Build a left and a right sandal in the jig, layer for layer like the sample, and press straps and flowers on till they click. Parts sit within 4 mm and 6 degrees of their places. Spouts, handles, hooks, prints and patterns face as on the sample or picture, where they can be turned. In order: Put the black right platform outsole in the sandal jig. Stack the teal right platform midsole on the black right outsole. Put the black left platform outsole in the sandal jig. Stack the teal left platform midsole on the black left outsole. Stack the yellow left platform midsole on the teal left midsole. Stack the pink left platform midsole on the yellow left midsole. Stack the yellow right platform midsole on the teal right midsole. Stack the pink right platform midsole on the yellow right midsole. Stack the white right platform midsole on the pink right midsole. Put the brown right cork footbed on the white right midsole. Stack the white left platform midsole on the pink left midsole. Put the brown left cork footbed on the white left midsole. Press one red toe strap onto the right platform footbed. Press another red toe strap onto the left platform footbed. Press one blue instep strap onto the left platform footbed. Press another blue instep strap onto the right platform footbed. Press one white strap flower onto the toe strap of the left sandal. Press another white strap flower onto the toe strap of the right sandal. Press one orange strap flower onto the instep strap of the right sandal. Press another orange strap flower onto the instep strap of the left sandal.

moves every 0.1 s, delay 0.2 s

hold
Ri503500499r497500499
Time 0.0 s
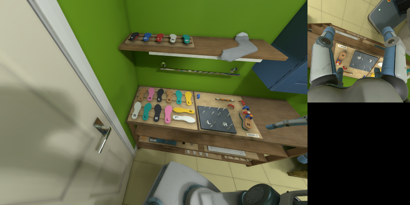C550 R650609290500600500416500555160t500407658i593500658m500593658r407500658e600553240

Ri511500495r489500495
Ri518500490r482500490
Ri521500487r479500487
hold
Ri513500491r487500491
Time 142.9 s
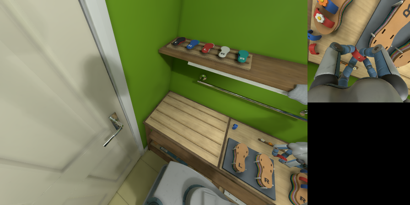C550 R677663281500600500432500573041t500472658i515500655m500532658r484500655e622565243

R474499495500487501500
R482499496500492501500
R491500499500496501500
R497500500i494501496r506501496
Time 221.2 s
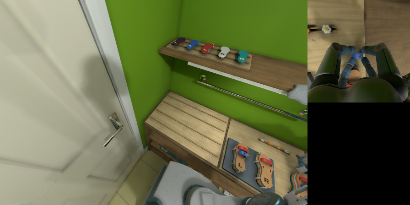C550 R719676271537593493513487402029t500476657i522500656m500524656r475500657e639577253

hold
hold
R495488500
R488476500
R474469500500499500500
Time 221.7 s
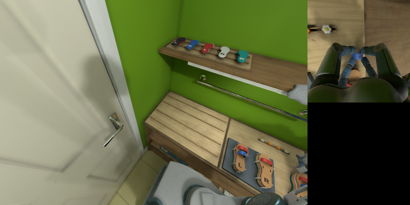C550 R718675271537593493513487402029t500476657i522500656m500524656r475500657e638576253

R461471500499498501500e468473487
R452477499499498502500t500508497i491500496m500491496r512500495
R447484499499498502500t500509496i490501495m500489495r514501494
R446488500498498502500t500510496i488501495m500488495r515501494
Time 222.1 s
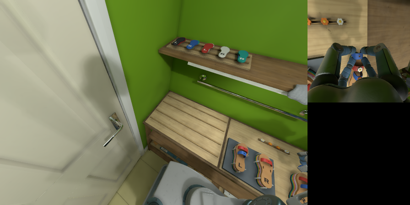C550 R703663271536593493515487402029t500477657i521500656m500524656r475500657e626565248

R446489500498498502500i489501495r515501494
R446489500499498502500i489501495r515501494
R446489500499498502500i490501495r515501493
R448492500499498502500
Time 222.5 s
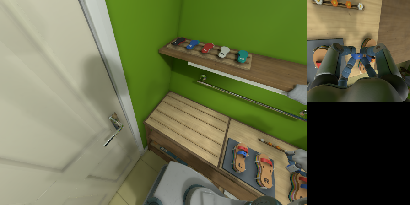C550 R680658271535593493519486403028t500477657i521500656m500524656r475500657e609556242

R452497501499499502500
R462505500499499502500
R474511500
R486509501t500508496i492501496m500491496r513501494
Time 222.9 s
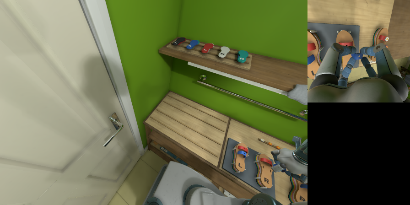C550 R661656270534594493521485403028t500477657i521500656m500524656r475500657e598553235

R495504501499500501500t500507497i495501497m500493497r511501495
R499501500i494501497r511501495
Ri494501497r511501495
Ri494501498m500493498r511501496
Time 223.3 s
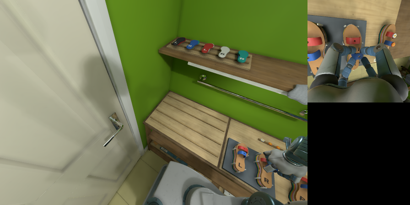C550 R657659270533594492522484404028t500477657i521500656m500524656r475500657e597552236

Ri494501498r511502496
Ri494502497r511502495
Ri494502497r512502495
Ri494502498r512502495
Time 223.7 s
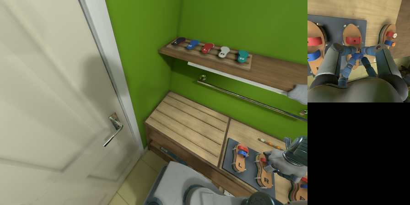C550 R657659270533594492522484404028t500477657i521500656m500524657r475500657e598553236

R500504501498499501500i494502498r512502495
R500507502496499502500i494502498r512502495
R501508502496499502500i494502498m500492497r512502495
R500507501i494502498r512502495
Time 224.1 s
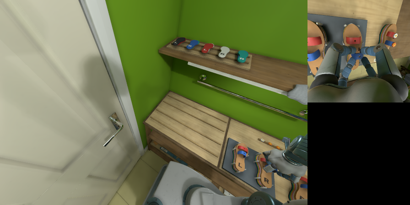C550 R657661271532594490523482404028t500477657i521500656m500524657r475500657e599553238

R500506500i494502498r512502495
R500504500i494502497r512502495
R500502500i494502497r512502495
Ri494502497r512502495
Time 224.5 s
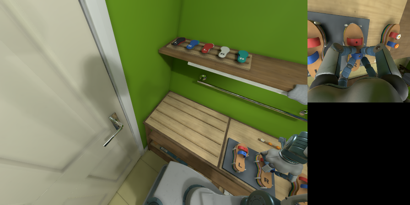C550 R657663271531594488523480405028t500477657i521500657m500524657r475500657e601553241

Rt500506497i494502497r512502494
R500501500i494502498r512502495
Ri494502498r512502495
Ri494502497r511502495
Ri494502497r511502495
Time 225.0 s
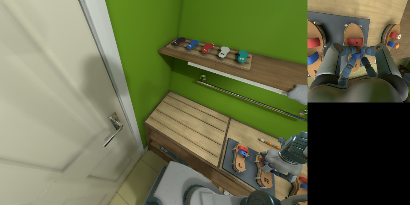C550 R657664271531594488523480405028t500477656i521500656m500524657r476500657e601553241

Ri494502497r511502495
R500499500t500505499i495502498m500494498r509502497
R500498500t500502499i498501499m500498499r503501499
R500497500t500499500i501500500m500501500r499500500
